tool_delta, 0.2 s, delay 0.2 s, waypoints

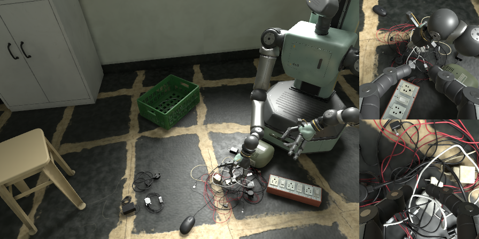R 193 1311 866, -38 87 -32, -75 -9 66, 16, tips 0 -18 145, 23 103 129, 0 16 147, -23 103 129. L 430 1037 877, -77 64 3, 5 1 100, 22, tips 0 21 145, 23 -103 129, 0 -18 146, -23 -103 129. Camera 1405, -7 69 72, 100 9 0

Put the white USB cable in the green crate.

R481495545498499500501t500500500i500500500m500500500r500500500 L500500500499501501499t500500499i500500500m500500500r500500500
